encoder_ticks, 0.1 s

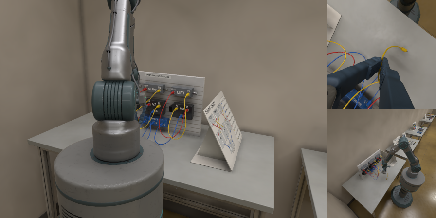R joints -29 30 125 -21 30 24, 416 167 142, 2 -19 -98, -41 89 -18, 2. Torso joints 254. Base. Camera -542 -455 593, 85 43 -31, 46 -89 3
1713,2394,3467,1815,2395,2316,2,254,0,0,2048

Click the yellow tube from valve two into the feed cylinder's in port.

1713,2394,3467,1815,2395,2316,0,254,0,0,2048
